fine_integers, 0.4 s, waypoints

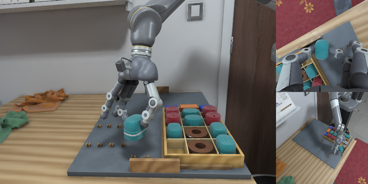R 653 393 160, 8 34 -94, 92 -39 -6, 44, tips 0 -35 176, 30 96 176, 0 32 177, -30 103 173. Camera 504 932 423, 23 -92 -31, -97 -22 -6
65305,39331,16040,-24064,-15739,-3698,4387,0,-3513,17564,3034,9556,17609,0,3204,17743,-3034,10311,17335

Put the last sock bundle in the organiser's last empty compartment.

55107,37000,15673,-19013,-20887,-2507,2897,0,-2109,17203,3034,9525,17622,0,1193,17145,-3034,10841,17034
